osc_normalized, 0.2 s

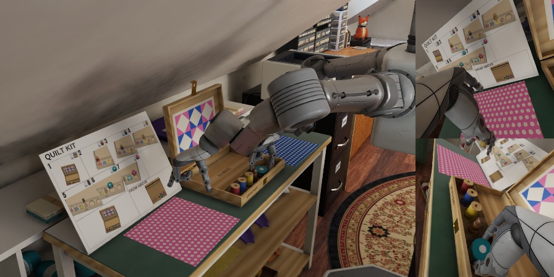R 489 144 36, 0 0 -100, 64 77 0, 29, tips 13 16 134, 16 75 135, 7 48 68, -11 47 60. L 544 503 120, 0 0 -100, -90 -43 0, 73, tips 9 10 133, 17 -111 135, 7 -47 81, -11 -43 72. Base. Camera -113 1351 738, 52 -75 -40, -82 -57 0

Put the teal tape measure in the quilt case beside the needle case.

[0.000, 0.000, 0.000, 0.000, 0.000, 0.000, 0.74, -0.006, 0.000, 0.000, 0.000, 0.000, 0.000, 0.000, 0.000, 0.000, 0.000, 0.000, 0.000, 0.000, 0.000, 0.000, 0.000, 0.000, 0.000, -0.40, 0.000, 0.000, 0.000, 0.000, 0.000, 0.000, 0.000, 0.000, 0.000, 0.000, 0.000, 0.000, 0.000, 0.000, 0.000]
